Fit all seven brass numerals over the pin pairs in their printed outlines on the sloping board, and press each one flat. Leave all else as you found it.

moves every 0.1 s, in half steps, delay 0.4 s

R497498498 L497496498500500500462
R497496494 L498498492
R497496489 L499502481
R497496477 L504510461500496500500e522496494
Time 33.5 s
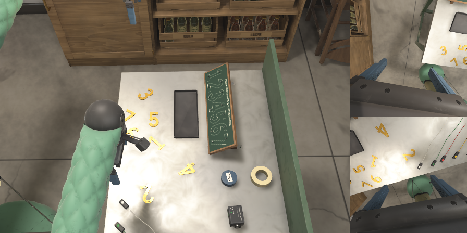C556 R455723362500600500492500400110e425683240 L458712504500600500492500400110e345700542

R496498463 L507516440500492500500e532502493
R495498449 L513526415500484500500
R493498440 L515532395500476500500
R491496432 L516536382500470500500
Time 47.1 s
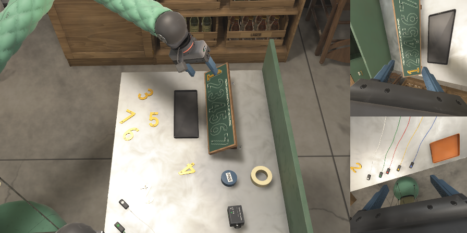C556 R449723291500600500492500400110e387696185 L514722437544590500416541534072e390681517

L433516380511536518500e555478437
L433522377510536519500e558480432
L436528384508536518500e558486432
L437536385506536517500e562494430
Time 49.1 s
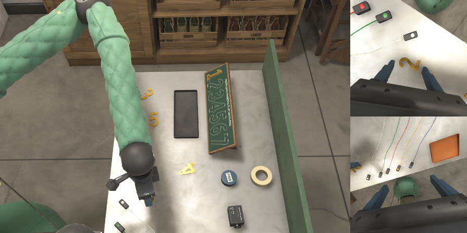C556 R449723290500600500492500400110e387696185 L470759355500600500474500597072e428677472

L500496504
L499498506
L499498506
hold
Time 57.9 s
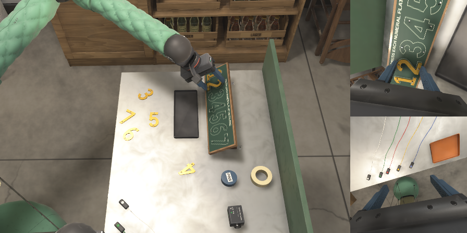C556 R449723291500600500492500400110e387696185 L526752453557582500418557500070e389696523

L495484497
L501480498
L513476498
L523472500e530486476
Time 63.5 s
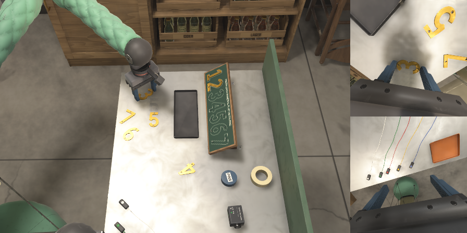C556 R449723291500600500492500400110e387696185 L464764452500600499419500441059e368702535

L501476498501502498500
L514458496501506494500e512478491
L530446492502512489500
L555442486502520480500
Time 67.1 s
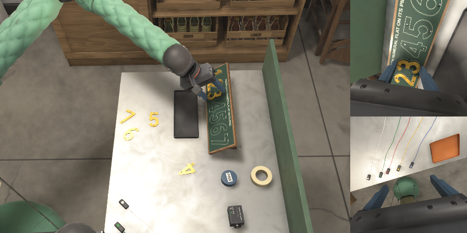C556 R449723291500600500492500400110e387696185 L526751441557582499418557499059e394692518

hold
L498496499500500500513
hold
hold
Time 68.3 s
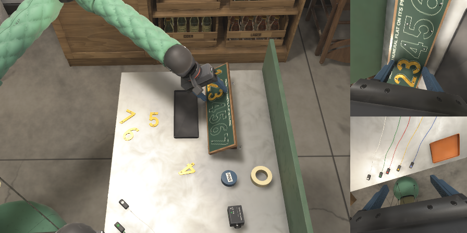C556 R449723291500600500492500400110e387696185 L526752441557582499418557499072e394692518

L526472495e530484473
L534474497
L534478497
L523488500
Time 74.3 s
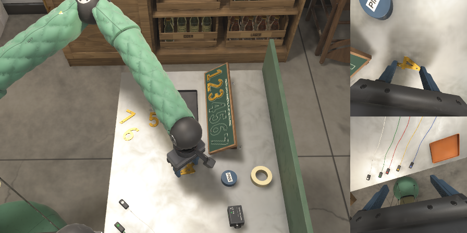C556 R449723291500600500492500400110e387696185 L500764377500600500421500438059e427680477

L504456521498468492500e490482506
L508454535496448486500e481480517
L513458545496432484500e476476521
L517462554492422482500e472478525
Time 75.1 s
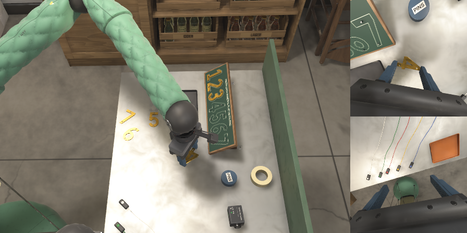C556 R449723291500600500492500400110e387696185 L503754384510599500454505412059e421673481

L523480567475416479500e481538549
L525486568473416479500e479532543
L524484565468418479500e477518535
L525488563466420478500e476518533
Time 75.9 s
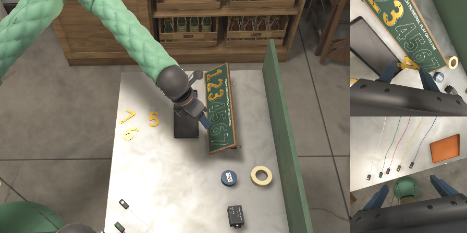C556 R449723291500600500492500400110e387696185 L513745412540592500565471430059e405674501

L524510535475458488500
L521512524483470490500
L519516516488482493500
L514512508
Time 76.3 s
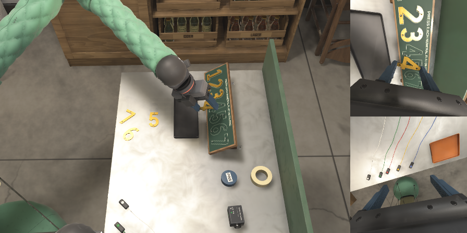C556 R449723291500600500492500400110e387696185 L519745423552585499583449478059e399681510

L508508502498498499500
L503504499
hold
hold
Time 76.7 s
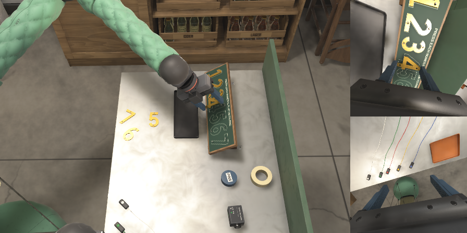C556 R449723291500600500492500400110e387696185 L524749428557582500582443500059e399686512

hold
hold
L498496496
L499496495
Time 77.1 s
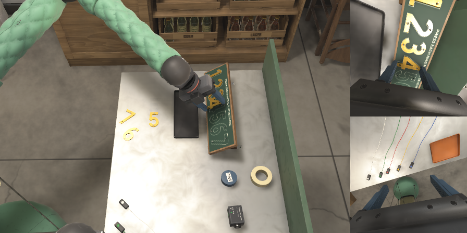C556 R449723291500600500492500400110e387696185 L525750428557582500582443501059e399687512

L499496495
hold
hold
hold
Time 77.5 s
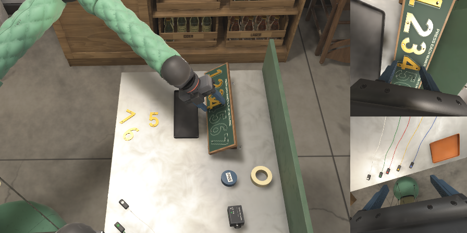C556 R449723291500600500492500400110e387696185 L525750428557582500582443501059e399687512

hold
hold
L499498497
L499500497500498500500
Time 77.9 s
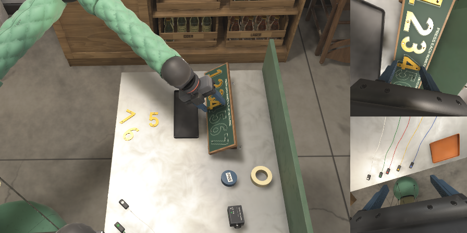C556 R449723291500600500492500400110e387696185 L525750428557582500582443501059e400687512

L501500498
L501500498
hold
L498498499
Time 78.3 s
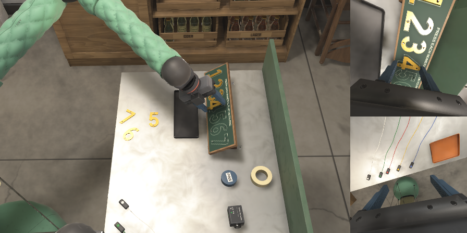C556 R449723291500600500492500400110e387696185 L525750428557582500582443501059e400687512

L498498499
L500500500
hold
L501498498
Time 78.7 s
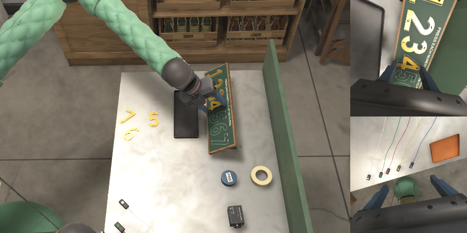C556 R449723291500600500492500400110e387696185 L526751427557582500582443502059e401687511

L501500498
hold
hold
hold
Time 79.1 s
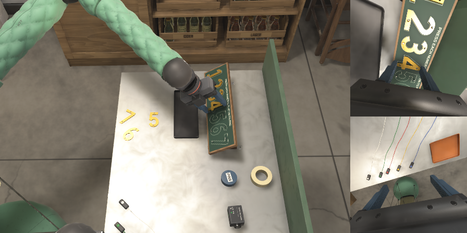C556 R449723291500600500492500400110e387696185 L526751428557582500582443502059e401688511

L498496499500500500513
hold
hold
hold
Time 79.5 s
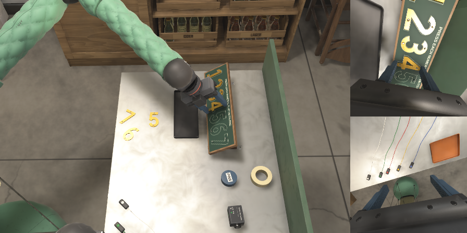C556 R449723291500600500492500400110e387696185 L526752427557582500582443502059e401688511

hold
hold
L496494500
L491490499
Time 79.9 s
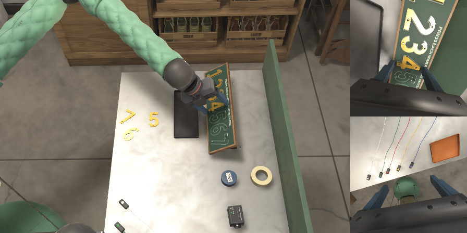C556 R449723291500600500492500400110e387696185 L526752427557582500582443502072e401688511

L494484499e508492491
L500480500
L512476500
L525474501
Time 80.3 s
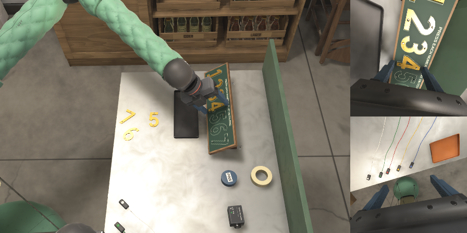C556 R449723291500600500492500400110e387696185 L526752428557582500582443502072e401688511

L532474500
L530480501
L522488501
L512498500
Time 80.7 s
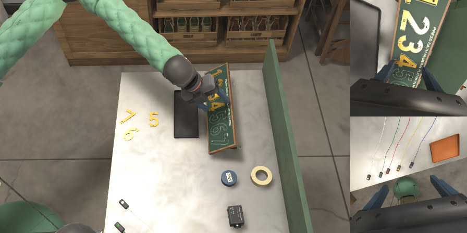C556 R449723291500600500492500400110e387696185 L528748428557582500582443502072e401686511

L505506499
L505506499
L503504499e515500486
hold
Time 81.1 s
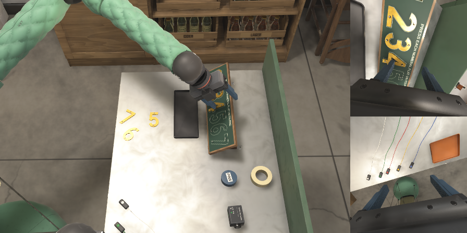C556 R449723291500600500492500400110e387696185 L534745428557582500582443502072e404686508

hold
L496494500
L491482499500502500500
L485458498503506502500
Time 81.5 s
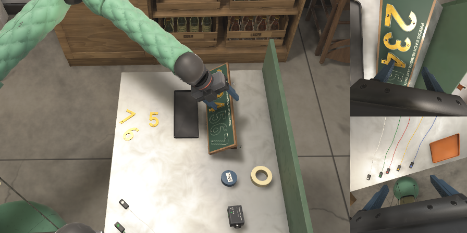C556 R449723291500600500492500400110e387696185 L534746428557582500582443501072e405686507

L476434498509514505500
L464422498517526510500e494468490
L451420497523538516500e493462489
L428418493527548521500e487466495
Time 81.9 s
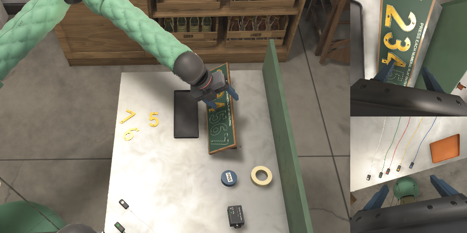C556 R449723291499600500492500400110e387696185 L534745428556583500583444500072e404685507

L404428490529554526500e479474504
L385454491528560528500e474484513
L376480490526562527500e473494519
L373512491523564527500e474508524
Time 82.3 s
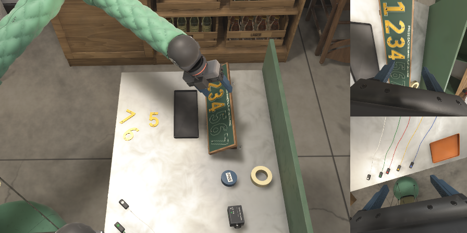C556 R449723291500600500492500400110e387696185 L525729428549587500584452475072e400679508

L376538490521566528500e481520524
L391562492516564528500e490530522
L405576493513562526500e497534517
L422588494508560526500e508538510
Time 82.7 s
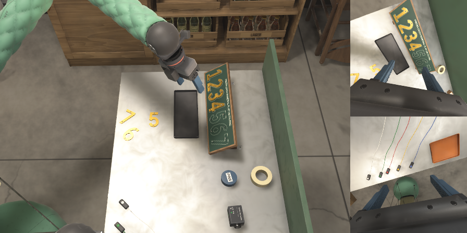C556 R449723291500600500492500400110e387696185 L502721426533595500570476433072e393675512

L442586496507554523500e516536505
L459580495505546519500e522530499
L473570496503536515500e521524496
L483560497500526512500
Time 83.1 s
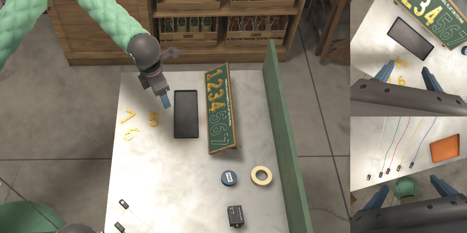C556 R449723291500600500492500400110e387696185 L480735424515599500535495406072e388680518

L491550499500516507500
L496534500
L497520498500502500500
L497508498
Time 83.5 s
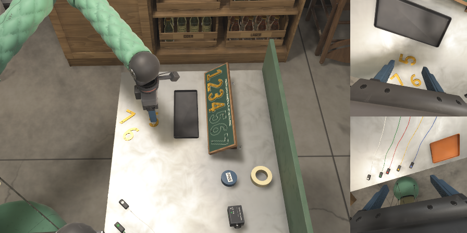C556 R449723291500600500492500400110e387696185 L473751424502600500505500400072e389686520

hold
hold
L498506499499500502500
L497516501
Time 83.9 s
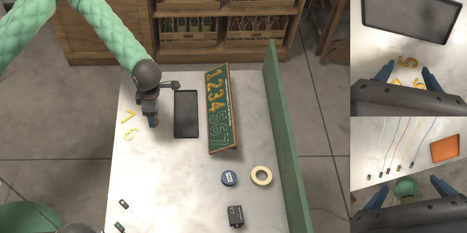C556 R449723291500600500492500400110e387696185 L472759424500600500500500400072e391690520

L497522501
L498518499
L498514499e511500493
L498508499
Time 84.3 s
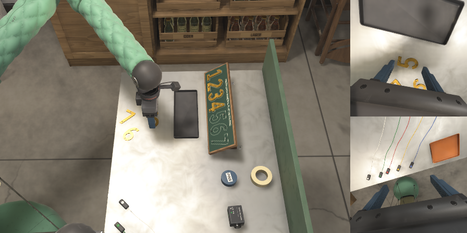C556 R449723291500600500492500400110e387696185 L472760424499600500500500400072e391690520

L498502499
hold
L498500499500500500472
hold
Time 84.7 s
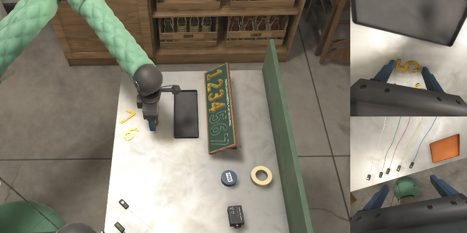C556 R449723291500600500492500400110e387696185 L472764424499600500500500400072e391692520

hold
hold
hold
hold
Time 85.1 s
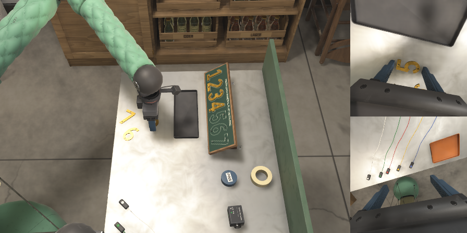C556 R449723291500600500492500400110e387696185 L472764424500600500500500400072e391691520

L498490499
L498478499498502499500
L508462498499512495500
L518452497502526489500
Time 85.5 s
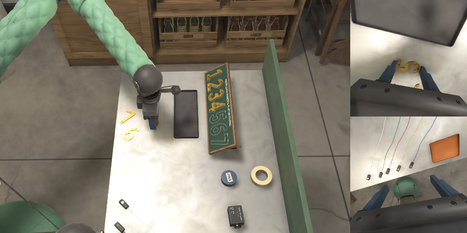C556 R449723291500600500492500400110e387696185 L472764424499600500500500400059e391691520

L534448494503542483500e513484486
L549452491506554478500e516484484
L569454489509566473500e525488477
L579458488513572470500e527492477
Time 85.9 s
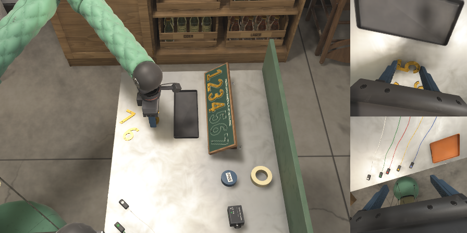C556 R449723291500600500492500400110e387696185 L474760424502600499493499400059e391691520

L588462489519578467500e531492474
L590468488524578467500e531492474
L590478488526574467500e535498472
L588484489528570468500e535500472
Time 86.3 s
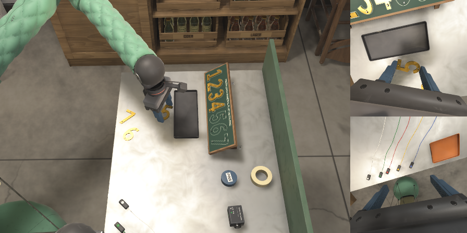C556 R449723291500600500492500400110e387696185 L486750422518598500454508412059e392688518

L580492489528562472500e534502474
L568498491527550477500e530502476
L557504494525542480500e529506478
L545508494522534483500e525506480
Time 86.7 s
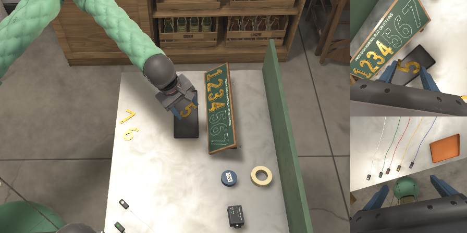C556 R449723291500600500492500400110e387696185 L505745420540592500420535452059e397686514

L537514496514522487500
L529518498508512493500
L519514499505506496500
L510510499
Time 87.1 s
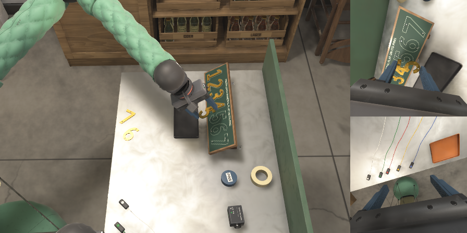C556 R449723291500600500492500400110e387696185 L519746418553585500416553490059e402686510

hold
hold
hold
hold
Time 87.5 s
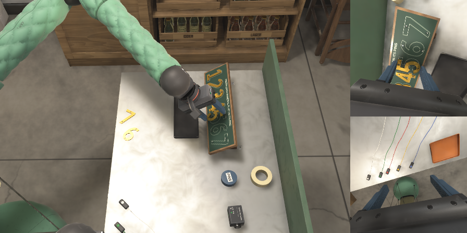C556 R449723291500600500492500400110e387696185 L525749418557582500418557501059e405687508

hold
hold
hold
hold
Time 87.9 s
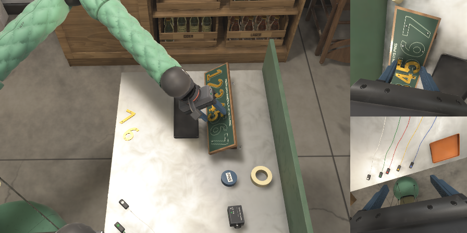C556 R449723291500600500492500400110e387696185 L525750418558582500418558501059e405688507

L497496501
hold
hold
hold
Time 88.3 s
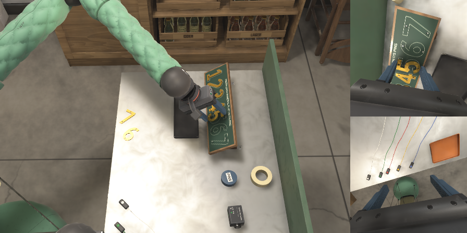C556 R449723291500600500492500400110e387696185 L525750418558582500418558501059e405688507

L499498502
L498500503497500501500
L499500502
L500500500
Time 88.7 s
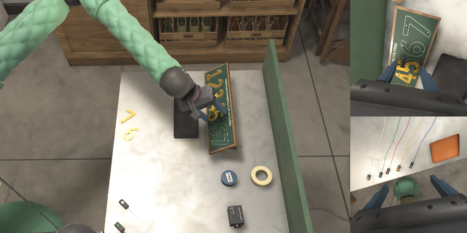C556 R449723291500600500492500400110e387696185 L525750418558582500418558501059e405688508

L501500498
L500502500
L500500500
hold
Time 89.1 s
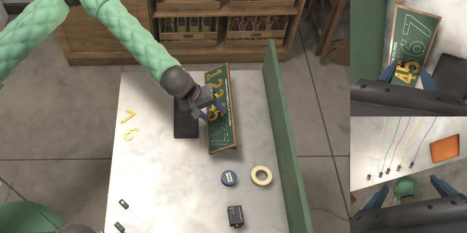C556 R449723291500600500492500400110e387696185 L525750418557582499418557500059e405688508

L498498499
L498500499
hold
L501500498
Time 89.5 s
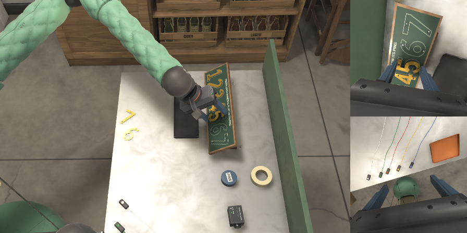C556 R449723291500600500492500400110e387696185 L526751419557582499418557500059e405689508

L501502498
L502502501
hold
hold
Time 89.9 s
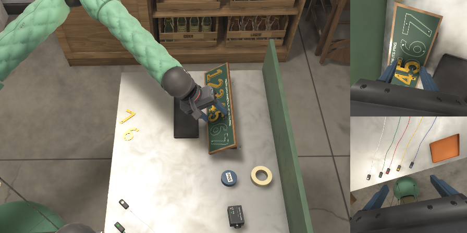C556 R449723291500600500492500400110e387696185 L526751419557582499418557500059e405689508

hold
L497496501500500500513
hold
hold
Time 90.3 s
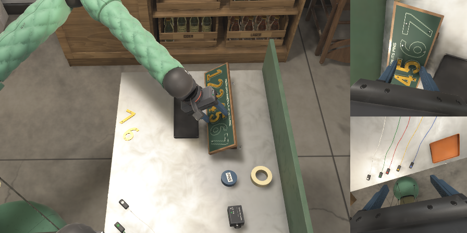C556 R449723291500600500492500400110e387696185 L526752418557582499418557500059e406689508

hold
hold
hold
L497494498
